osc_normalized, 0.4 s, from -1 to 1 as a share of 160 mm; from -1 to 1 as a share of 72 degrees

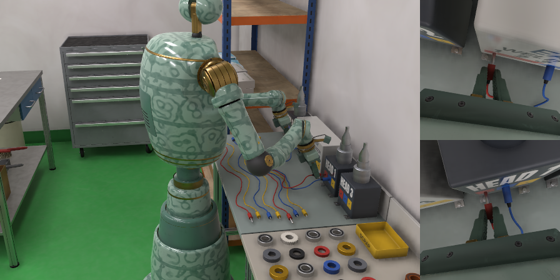R 469 -219 60, 36 -8 -93, -20 -98 1, 12. L 547 154 60, 35 -7 -94, -20 -98 0, 12. Base. Camera -472 -1634 908, 30 87 -39, 94 -33 0

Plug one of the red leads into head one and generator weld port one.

[0.145, -0.039, 0.007, -0.003, -0.005, -0.001, 0.99, 0.145, -0.025, 0.005, 0.000, -0.015, 0.003, 1.00, -0.006, 0.001, 0.000]
